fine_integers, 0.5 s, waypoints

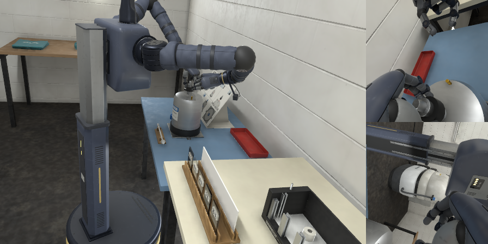R 400 -105 1043, 3 86 -50, -100 4 0, 15, tips 15 25 124, 16 68 125, 6 43 75, -10 40 66, -21 39 59. L 457 39 996, 0 -1 -100, -39 92 -1, 34, tips 15 -22 124, 24 -71 125, 6 -71 125, -10 -42 56, -22 -42 51. Base. Camera -511 -1206 1502, 55 72 -42, 82 -56 10
39958,-10516,104294,-15461,16129,8944,1509,1511,2549,12403,1563,6788,12539,598,4327,7458,-962,4012,6598,-2113,3893,5922,45738,3898,99621,-6265,30781,-85,3418,1455,-2158,12411,2360,-7079,12518,642,-7072,12498,-1039,-4247,5607,-2209,-4216,5068,0,0,0

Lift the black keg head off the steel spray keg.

39972,-10575,104284,-15453,16128,8951,1558,1469,2482,12439,1549,6802,12541,593,4330,7470,-970,4017,6596,-2084,3892,5947,45705,3867,99596,-8466,30225,-52,1962,1662,-4474,11809,2201,-5850,12226,595,-5974,12088,-1059,-4267,5594,-2172,-4216,5054,5,-1,-2
